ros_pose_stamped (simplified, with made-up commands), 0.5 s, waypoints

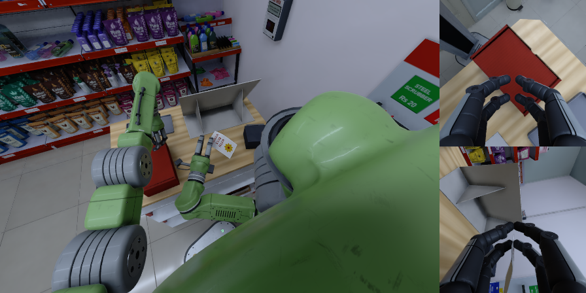R 394 -243 1074, 64 -77 2, -13 -8 99, 0, tips 18 -4 146, 18 9 146, -18 7 147, -18 -6 147. L 550 -74 1026, -18 33 -93, 88 47 0, 7, tips 19 11 147, 18 -11 147, -18 -12 146, -18 12 146. Base. Head -41 57. Camera 85 -48 1584, 41 -36 -84, -65 -76 0
right_pose: {position: {x: 0.3938, y: -0.2435, z: 1.0744}, orientation: {x: 0.675, y: 0.187, z: 0.291, w: 0.652}}
right_gripper: {position: 0.0000}
right_thumb: {thumb_x: 0.0184, thumb_y: -0.0041, thumb_z: 0.1461}
right_index: {index_x: 0.0184, index_y: 0.0088, index_z: 0.1462}
right_middle: {middle_x: -0.0184, middle_y: 0.0068, middle_z: 0.1468}
right_ring: {ring_x: -0.0184, ring_y: -0.0060, ring_z: 0.1469}
left_pose: {position: {x: 0.5501, y: -0.0742, z: 1.0258}, orientation: {x: -0.504, y: -0.843, z: -0.099, w: 0.163}}
left_gripper: {position: 0.0067}
left_thumb: {thumb_x: 0.0185, thumb_y: 0.0114, thumb_z: 0.1467}
left_index: {index_x: 0.0184, index_y: -0.0113, index_z: 0.1468}
left_middle: {middle_x: -0.0184, middle_y: -0.0117, middle_z: 0.1464}
left_ring: {ring_x: -0.0184, ring_y: 0.0117, ring_z: 0.1464}
base: {forward: 0.0000, left: 0.0000, turn_left: 0.000}
head: {pan: -0.713, tilt: 0.993}

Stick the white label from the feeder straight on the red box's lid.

right_pose: {position: {x: 0.4152, y: -0.0493, z: 1.0734}, orientation: {x: 0.631, y: 0.289, z: 0.507, w: 0.511}}
right_thumb: {thumb_x: 0.0184, thumb_y: -0.0021, thumb_z: 0.1451}
right_index: {index_x: 0.0184, index_y: 0.0048, index_z: 0.1447}
right_middle: {middle_x: -0.0184, middle_y: 0.0006, middle_z: 0.1443}
right_ring: {ring_x: -0.0184, ring_y: 0.0000, ring_z: 0.1444}
left_pose: {position: {x: 0.5505, y: -0.0738, z: 1.0260}, orientation: {x: -0.504, y: -0.842, z: -0.099, w: 0.164}}
left_thumb: {thumb_x: 0.0185, thumb_y: 0.0116, thumb_z: 0.1468}
left_index: {index_x: 0.0184, index_y: -0.0110, index_z: 0.1466}
left_middle: {middle_x: -0.0184, middle_y: -0.0113, middle_z: 0.1466}
left_ring: {ring_x: -0.0184, ring_y: 0.0120, ring_z: 0.1465}
base: {forward: 0.0001, left: 0.0000, turn_left: 0.000}
